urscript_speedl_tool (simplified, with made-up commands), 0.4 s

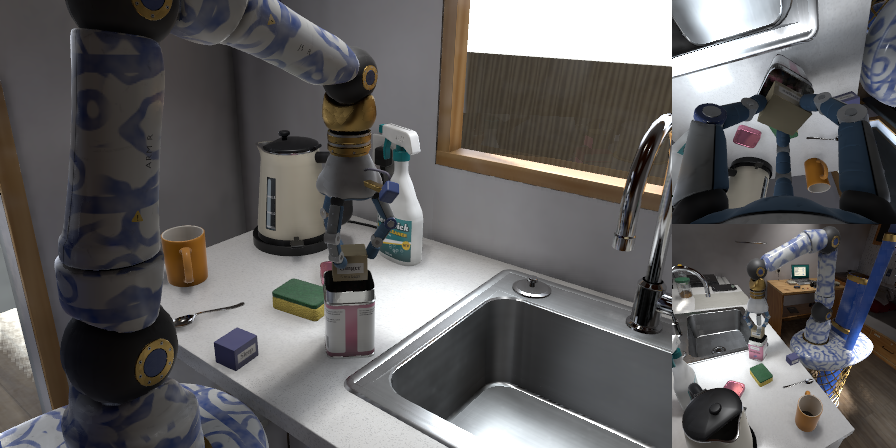R 14 366 798, -1 100 -1, -100 -1 -7, 44, tips 0 -30 146, 26 14 146, -27 14 146. Camera 1438, -1 38 93, 100 2 0

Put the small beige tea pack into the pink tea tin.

speedl(in_tool([-0.001, 0.000, 0.076, 0.00, 0.00, 0.00]), a=5)
rq_move(202)
set_thumb([0.000, 0.000, 0.000])
set_index([0.000, 0.000, 0.000])
set_middle([0.000, 0.000, 0.000])
